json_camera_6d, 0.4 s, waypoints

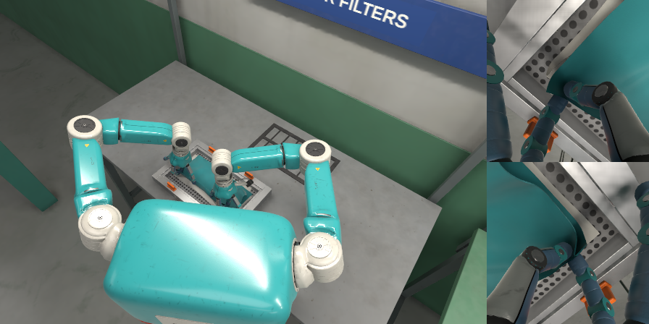R -62 158 1108, 3 73 69, -63 54 -55, 0, tips 0 -4 124, 76 0 122, 0 9 123, -76 0 122. L -252 36 1197, -18 60 78, 61 -55 57, 0, tips 0 5 122, 84 0 118, 0 -8 122, -75 0 122. Base. Camera 1030, 0 -60 -80
{"right": {"position": [-0.062, 0.158, 1.108], "rotation": [0.774, 0.417, -0.476, -0.632, 0.545, -0.551], "gripper": 0.000, "thumb": [0.000, -0.004, 0.124], "index": [0.076, 0.000, 0.122], "middle": [0.000, 0.009, 0.123], "ring": [-0.076, 0.000, 0.122]}, "left": {"position": [-0.252, 0.036, 1.197], "rotation": [-0.771, -0.578, 0.266, 0.611, -0.555, 0.565], "gripper": 0.000, "thumb": [0.000, 0.005, 0.122], "index": [0.084, 0.000, 0.118], "middle": [0.000, -0.008, 0.122], "ring": [-0.075, 0.000, 0.122]}, "base": [0.000, 0.000, 0.000]}

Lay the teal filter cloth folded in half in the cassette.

{"right": {"position": [-0.064, 0.161, 1.109], "rotation": [0.774, 0.413, -0.480, -0.632, 0.539, -0.556], "gripper": 0.000, "thumb": [0.000, 0.011, 0.114], "index": [0.076, 0.000, 0.122], "middle": [0.000, -0.012, 0.109], "ring": [-0.075, 0.000, 0.122]}, "left": {"position": [-0.254, 0.039, 1.198], "rotation": [-0.770, -0.581, 0.263, 0.610, -0.551, 0.570], "gripper": 0.000, "thumb": [0.000, -0.008, 0.114], "index": [0.085, 0.000, 0.118], "middle": [0.000, 0.010, 0.111], "ring": [-0.076, 0.000, 0.122]}, "base": [0.000, 0.000, 0.000]}
